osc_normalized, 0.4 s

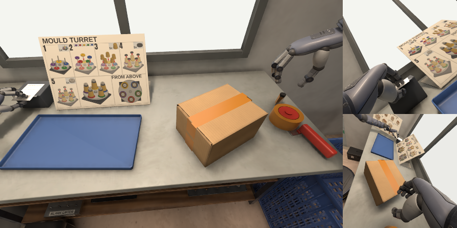R 532 -303 1034, -6 -2 -100, 38 93 -4, 40, tips 15 19 124, 21 74 126, 4 75 125, -12 75 122, -27 77 109. L 599 647 857, 81 -15 -57, -56 10 -82, 10, tips 15 -33 124, 21 -58 126, 4 -59 126, -13 -60 122, -28 -62 109. Base. Head 4 46. Camera 131 5 1291, 70 4 -72, 6 -100 0

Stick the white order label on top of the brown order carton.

[0.248, 0.217, -0.253, -0.029, 0.067, 0.555, 0.16, 0.000, 0.000, 0.000, 0.000, 0.000, 0.000, 0.000, 0.000, 0.000, 0.000, 0.000, 0.000, 0.000, 0.000, 0.000, 0.000, 0.000, 0.000, 0.000, 0.000, 0.000, 1.00, 0.001, -0.036, 0.000, 0.001, 0.009, -0.004, 0.000, -0.010, -0.004, 0.000, 0.038, 0.001, 0.000, 0.039, 0.000, 0.000, 0.000, 0.000, 0.000, 0.000]
